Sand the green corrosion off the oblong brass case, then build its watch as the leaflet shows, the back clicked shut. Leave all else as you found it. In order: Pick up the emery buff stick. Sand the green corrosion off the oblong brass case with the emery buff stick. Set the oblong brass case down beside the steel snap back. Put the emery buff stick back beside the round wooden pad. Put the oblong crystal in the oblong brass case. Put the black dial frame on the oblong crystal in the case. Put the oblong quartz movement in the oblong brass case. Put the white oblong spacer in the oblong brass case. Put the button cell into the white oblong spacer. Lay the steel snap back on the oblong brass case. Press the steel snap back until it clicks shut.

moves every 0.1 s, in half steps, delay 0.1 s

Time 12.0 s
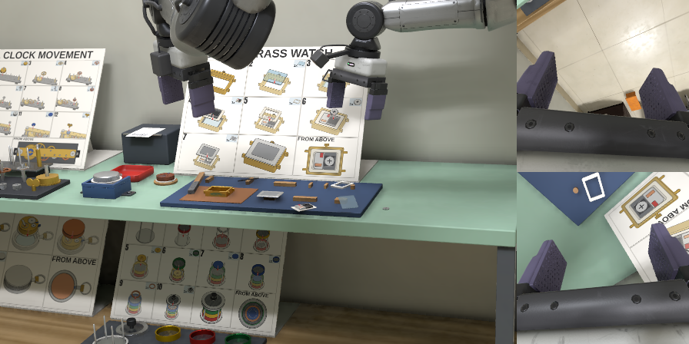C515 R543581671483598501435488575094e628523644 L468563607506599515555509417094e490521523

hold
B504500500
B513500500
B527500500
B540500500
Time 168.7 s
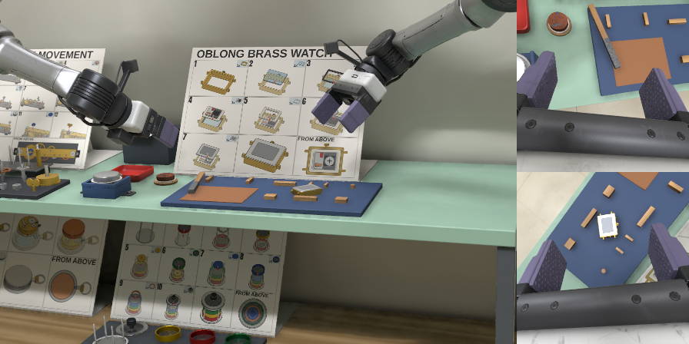C515 R532584662432565466456500590094e606515619 L445586659545558568583501444094e359525664

hold
hold
hold
hold
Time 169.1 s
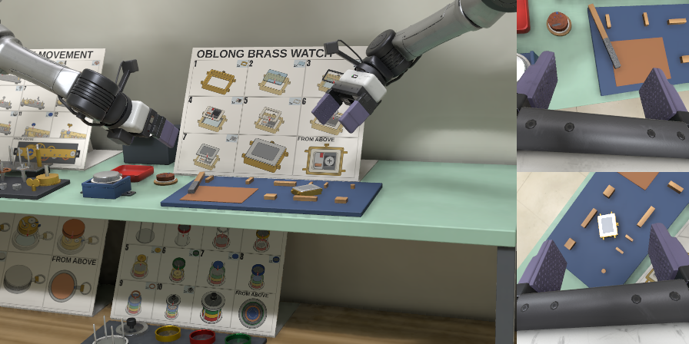C515 R532584662432565466456500590094e606515619 L445586659545558568583501445094e359525664

hold
hold
hold
hold
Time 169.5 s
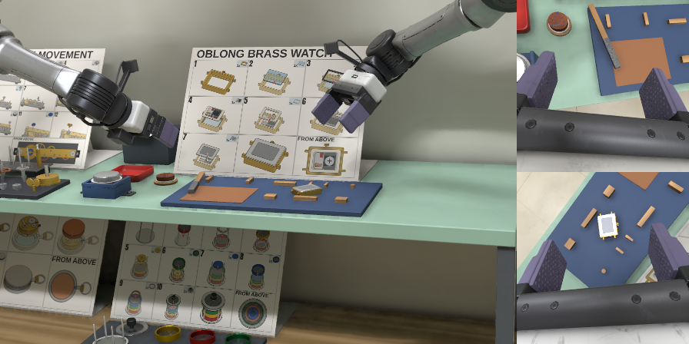C515 R532584662432565466456500590094e606515619 L445586659545558568583501444094e359525664

done
